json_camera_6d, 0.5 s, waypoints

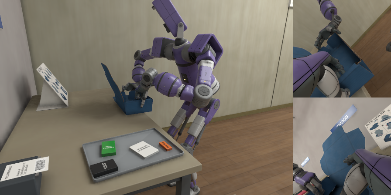R -93 -52 1381, 28 43 -86, -88 -24 -41, 96, tips 15 -19 119, 21 112 122, 4 113 122, -13 114 118. L -37 41 1190, -18 96 22, 32 27 -91, 34, tips 15 -23 124, 24 -73 125, 7 -71 125, -10 -41 60. Base. Camera 1230, -1 -96 -29
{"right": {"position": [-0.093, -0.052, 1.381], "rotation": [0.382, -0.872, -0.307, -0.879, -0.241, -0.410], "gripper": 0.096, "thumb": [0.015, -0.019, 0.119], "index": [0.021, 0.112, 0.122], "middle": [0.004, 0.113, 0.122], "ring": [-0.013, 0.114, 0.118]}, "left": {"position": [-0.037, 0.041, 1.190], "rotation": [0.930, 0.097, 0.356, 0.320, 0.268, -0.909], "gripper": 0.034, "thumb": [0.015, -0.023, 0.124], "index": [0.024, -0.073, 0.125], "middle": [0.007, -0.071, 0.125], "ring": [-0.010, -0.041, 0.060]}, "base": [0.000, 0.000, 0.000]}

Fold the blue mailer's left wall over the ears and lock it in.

{"right": {"position": [-0.093, -0.051, 1.381], "rotation": [0.382, -0.872, -0.307, -0.880, -0.241, -0.410], "gripper": 0.096, "thumb": [0.015, -0.020, 0.119], "index": [0.021, 0.115, 0.120], "middle": [0.004, 0.113, 0.122], "ring": [-0.013, 0.114, 0.118]}, "left": {"position": [-0.035, 0.045, 1.186], "rotation": [0.930, 0.096, 0.355, 0.319, 0.267, -0.909], "gripper": 0.016, "thumb": [0.017, -0.044, 0.119], "index": [0.023, -0.061, 0.123], "middle": [0.006, -0.058, 0.121], "ring": [-0.010, -0.042, 0.059]}, "base": [0.000, 0.000, 0.000]}
